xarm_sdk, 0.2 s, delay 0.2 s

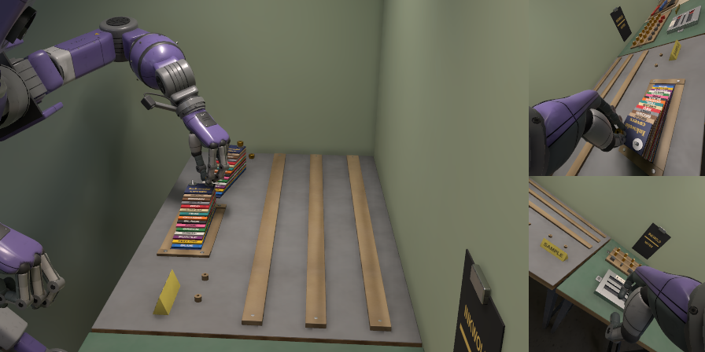R 348 -432 124, 0 0 -100, 100 0 0, 16, tips 17 25 107, 17 69 108, 6 44 74, -10 40 66. L 488 166 83, 1 0 -100, -81 59 -1, 6, tips 16 -35 124, 25 -56 126, 6 -57 125, -10 -43 55. Base. Camera 706 -1086 558, -7 93 -35, 100 8 0
right.set_servo_cartesian([348.4, -431.6, 123.6, 179.9, 0.2, 89.8])
right.set_gripper_position(141)
right.move_thumb(17.1, 25.2, 106.7)
right.move_index(17.4, 68.6, 107.6)
right.move_middle(6.0, 43.7, 74.2)
right.move_ring(-10.2, 39.9, 65.7)
left.set_servo_cartesian([488.4, 165.6, 83.1, -179.3, 0.2, -126.2])
left.set_gripper_position(53)
left.move_thumb(15.8, -35.4, 124.5)
left.move_index(24.5, -55.8, 125.7)
left.move_middle(5.9, -57.0, 125.0)
left.move_ring(-10.3, -43.0, 55.3)
base.move(0.0, 0.0, 0.0)

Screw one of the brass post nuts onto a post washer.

right.set_servo_cartesian([348.5, -431.5, 123.3, 179.9, 0.2, 89.9])
right.set_gripper_position(143)
right.move_thumb(17.1, 25.2, 107.0)
right.move_index(17.3, 67.9, 107.5)
right.move_middle(6.0, 43.7, 74.3)
right.move_ring(-10.2, 39.9, 65.8)
left.set_servo_cartesian([490.1, 166.5, 82.5, -179.4, 0.1, -164.1])
left.set_gripper_position(0)
left.move_thumb(16.2, -46.8, 120.6)
left.move_index(21.5, -47.8, 122.7)
left.move_middle(6.0, -52.9, 123.9)
left.move_ring(-10.2, -42.6, 56.0)
